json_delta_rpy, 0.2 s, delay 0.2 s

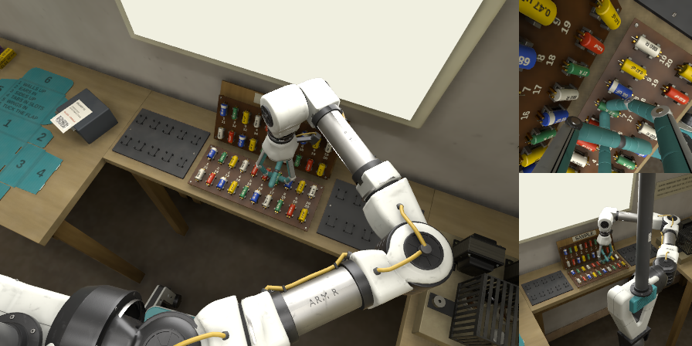R 526 -260 28, 0 0 -100, -99 16 0, 34, tips 0 53 154, 8 3 200, -8 3 200. Base. Camera 95 -334 873, 45 13 -88, 24 -97 -2

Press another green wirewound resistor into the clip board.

{"arm": {"position": {"x": 1.5, "y": 14.9, "z": 2.8}, "grip": 0.19}, "base": {"forward": 0.0, "left": -0.3, "turn_left": 0.0}}
